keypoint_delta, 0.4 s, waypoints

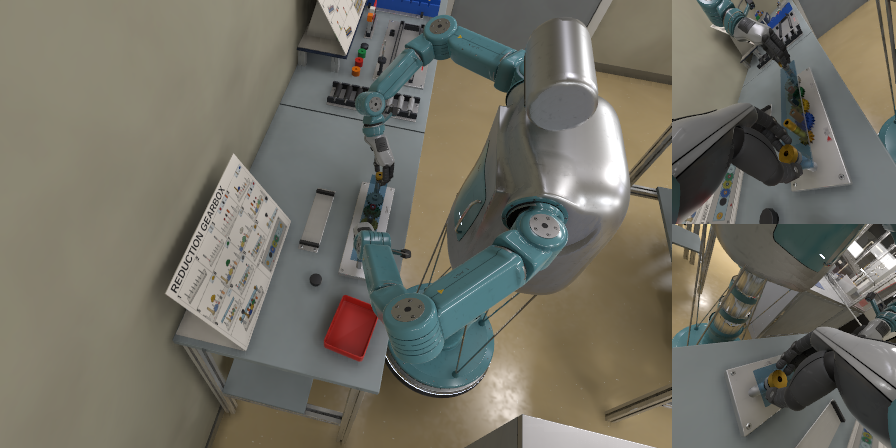R 192 1073 922, 0 100 0, 35 0 -94, 31, tips 15 24 124, 21 69 126, 4 70 125. L 129 1076 648, 1 100 -1, 16 -1 -99, 31, tips 15 -24 125, 22 -70 125, 4 -69 125. Base. Camera 1180, 4 82 56, 100 -5 0

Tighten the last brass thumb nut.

R498500499472500484530500519t500500500i500500500 L498500500529500516472500486t500500500i500500500m500501500
